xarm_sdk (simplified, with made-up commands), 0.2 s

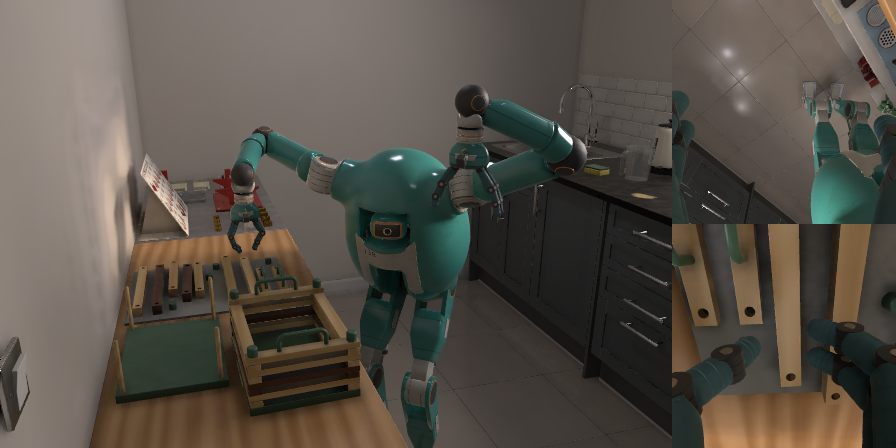R 255 -429 905, 1 0 -100, 68 -73 1, 33, tips 0 -25 145, 12 24 147, -12 24 147. L 399 313 1169, 0 0 -100, 0 -100 0, 126, tips 0 75 145, 12 -74 147, -12 -74 147. Base. Camera 1689 664 1552, -84 -45 -31, -47 88 -2
right.set_servo_cartesian([255.3, -428.7, 905.3, 179.5, -0.3, 43.0])
right.set_gripper_position(220)
right.move_thumb(0.0, -25.3, 145.0)
right.move_index(11.5, 24.5, 146.7)
right.move_middle(-11.5, 24.5, 146.7)
left.set_servo_cartesian([398.6, 313.1, 1168.9, 179.9, -0.2, 0.1])
left.set_gripper_position(850)
left.move_thumb(0.0, 75.1, 145.4)
left.move_index(11.5, -74.1, 146.5)
left.move_middle(-11.5, -74.1, 146.5)
base.move(0.0, 0.0, 0.0)

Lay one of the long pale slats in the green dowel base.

right.set_servo_cartesian([254.5, -432.1, 895.4, 179.2, -0.4, 43.1])
right.set_gripper_position(222)
right.move_thumb(0.0, -25.6, 145.1)
right.move_index(11.5, 24.9, 146.1)
right.move_middle(-11.5, 24.9, 146.1)
left.set_servo_cartesian([398.6, 313.1, 1168.8, 179.9, -0.1, 0.0])
